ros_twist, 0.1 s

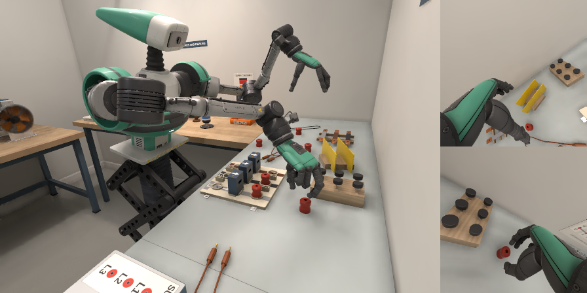R 625 -95 868, -1 -2 -100, 95 -30 0, 39, tips 15 20 124, 24 74 125, 7 74 125, -10 41 66, -21 39 59. L 565 249 1086, 0 0 -100, -100 0 0, 96, tips 15 12 123, 21 -106 124, 4 -106 125, -13 -107 122, -28 -104 102. Base. Camera 718 -676 1216, -47 81 -36, 87 49 -6

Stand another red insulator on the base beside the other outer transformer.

right_twist: {linear: {x: 0.013, y: -0.003, z: -0.003}, angular: {x: 0.02, y: -0.01, z: 0.07}}
right_gripper: {position: 0.039}
right_thumb: {thumb_x: 0.000, thumb_y: 0.000, thumb_z: 0.000}
right_index: {index_x: 0.000, index_y: 0.000, index_z: 0.000}
right_middle: {middle_x: 0.000, middle_y: 0.000, middle_z: 0.000}
right_ring: {ring_x: 0.000, ring_y: 0.000, ring_z: 0.000}
right_little: {little_x: 0.000, little_y: 0.000, little_z: 0.000}
left_twist: {linear: {x: 0.000, y: 0.000, z: 0.000}, angular: {x: 0.00, y: 0.00, z: 0.00}}
left_gripper: {position: 0.096}
left_thumb: {thumb_x: 0.000, thumb_y: 0.000, thumb_z: 0.000}
left_index: {index_x: 0.000, index_y: 0.000, index_z: 0.000}
left_middle: {middle_x: 0.000, middle_y: 0.000, middle_z: 0.000}
left_ring: {ring_x: 0.000, ring_y: 0.000, ring_z: 0.000}
left_little: {little_x: 0.000, little_y: 0.000, little_z: 0.000}
cmd_vel: {linear: {x: 0.000, y: 0.000}, angular: {z: 0.00}}
